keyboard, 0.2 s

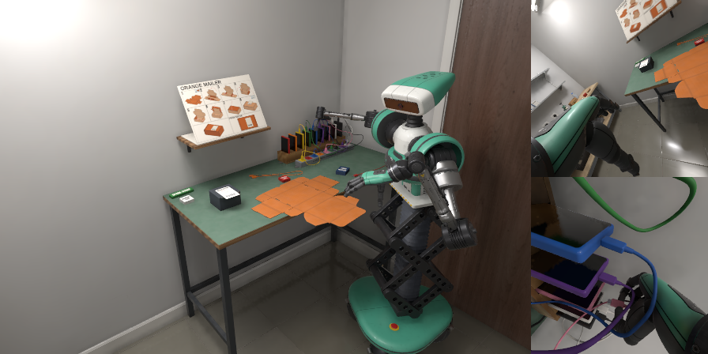R 383 710 2427, 74 41 54, -59 0 81, 1, tips 18 36 106, 20 58 107, 6 45 63, -10 43 56, -22 42 51. L 320 634 1173, -25 96 10, 89 27 -36, 96, tips 15 12 123, 21 -106 124, 4 -106 125, -13 -107 122, -28 -104 102. Base. Camera 1763, -2 42 91, 100 4 0

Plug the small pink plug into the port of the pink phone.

R> a1 f2 w1 x1 thumb 0 -2 2 index 0 2 2
